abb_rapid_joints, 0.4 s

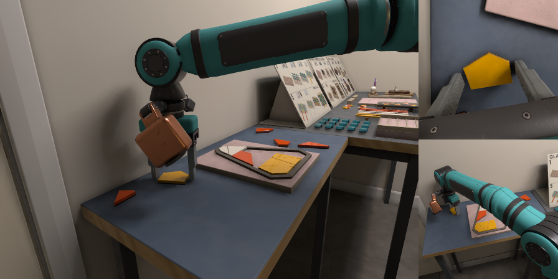R joints -46 26 72 0 82 -86, 654 610 18, 0 0 -100, -75 -67 0, 73. Camera 229 828 229, 77 -57 -29, -61 -79 -4
MoveAbsJ [-45.8,25.6,72.2,-0.1,81.9,-85.9], vmax, fine, tool0;
g_MoveTo 72.7;

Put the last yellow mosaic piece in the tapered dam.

MoveAbsJ [-45.8,25.6,72.2,-0.1,82.0,-85.9], vmax, fine, tool0;
g_MoveTo 33.3;
